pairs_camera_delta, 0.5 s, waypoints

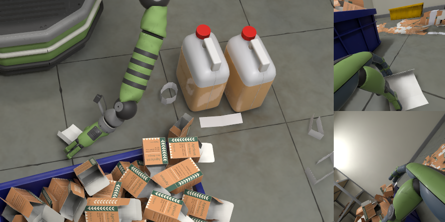R -640 74 1600, 95 27 -14, -30 69 -66, 118, tips 15 -28 141, 23 110 144, 6 110 144. L -309 113 1922, -45 30 84, 58 -61 53, 70, tips 16 2 145, 23 -83 144, 6 -84 143. Camera 1765, 10 -49 -86

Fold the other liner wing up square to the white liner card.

L: position x=+5 y=-4 z=+4 rotation rx=-0.5 ry=-0.1 rz=+0.0 grip=-14 thumb thumb_x=-2 thumb_y=-7 thumb_z=+1 index index_x=+0 index_y=+9 index_z=+0 middle middle_x=+0 middle_y=+9 middle_z=+0
